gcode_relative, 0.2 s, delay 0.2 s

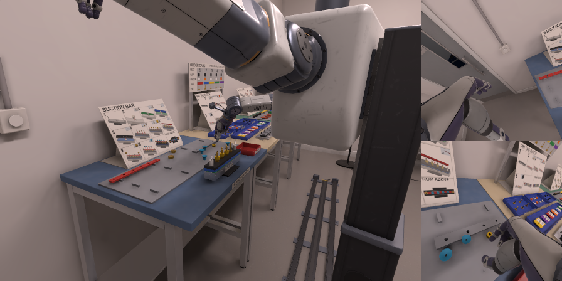R 618 -302 929, 16 19 -97, 76 -65 0, 19, tips 15 23 125, 15 70 126, 7 43 74, -10 41 66, -21 39 59. L 353 353 1378, 0 0 -100, -88 -48 0, 96, tips 15 12 123, 21 -106 124, 4 -106 125, -13 -107 122, -28 -104 102. Base. Camera -115 624 1257, 62 -74 -28, -77 -64 1

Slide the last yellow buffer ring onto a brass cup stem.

T1 G91 G1 X15.5 Y-13.2 Z-12.6 A-0.2 B-0.1 C-5.6 S18.7
